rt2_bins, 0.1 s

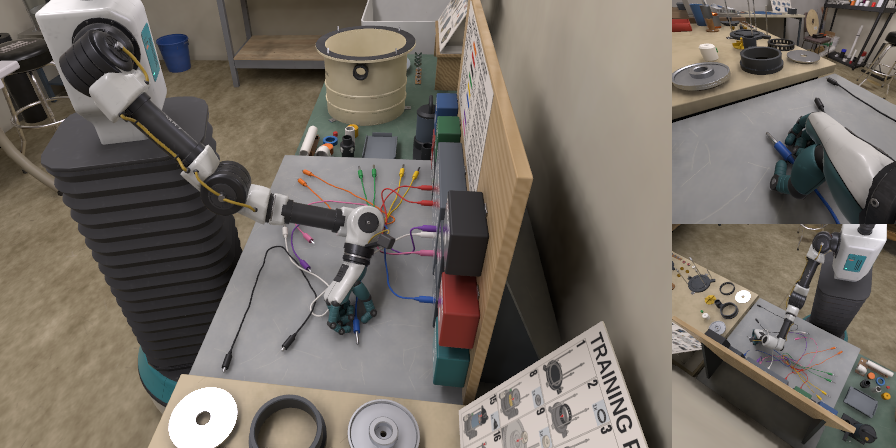R 440 -515 787, 21 -49 -84, -92 -40 0, 15, tips 18 26 106, 17 68 108, 6 43 74, -10 40 66, -22 39 60. Base. Camera 341 -1115 1583, 9 76 -64, 99 -16 -5

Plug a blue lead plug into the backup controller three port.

0 128 128 128 128 128 128 230 128 129 127 128 127 128 128 128 128 128 128 128 128 128 128 128 128 128
